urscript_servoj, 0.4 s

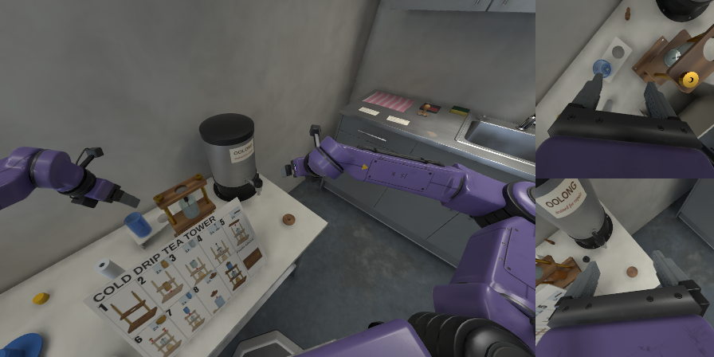R joints 104 68 87 127 38 87 38, 536 -229 335, 67 1 -74, 1 -100 0, 94. L joints 138 57 38 98 92 68 -17, 579 322 296, 34 -14 -93, -44 -90 -3, 74. Torso joints 772. Base. Camera 129 -20 732, 69 -18 -70, -25 -97 0
servoj([1.8134, 1.1815, 1.5131, 2.2199, 0.6556, 1.5254, 0.6609]) # right
rq_move(0) # right
servoj([2.4146, 0.9916, 0.6703, 1.7114, 1.6066, 1.1874, -0.2953]) # left
rq_move(55) # left
set_torso([0.772])
set_base([0.000, 0.000, 0.0000])

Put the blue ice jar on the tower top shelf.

servoj([1.8135, 1.1812, 1.5127, 2.2199, 0.6548, 1.5259, 0.6612]) # right
servoj([2.3637, 1.0828, 0.5698, 1.8536, 1.2480, 0.8891, 0.3783]) # left
set_base([0.000, 0.000, -0.0004])
